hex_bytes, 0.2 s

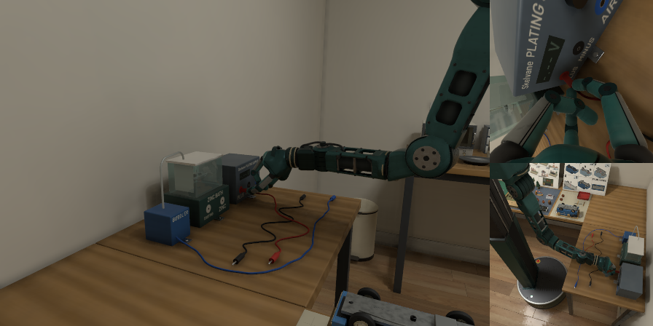R 15 304 960, -68 70 22, 59 70 -39, 16, tips 0 29 104, 9 5 150, -8 5 150. Base. Camera 354, 0 23 97, 100 1 0

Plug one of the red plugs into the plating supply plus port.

8008057F5800800800FD9800803812800800800800800800800800800
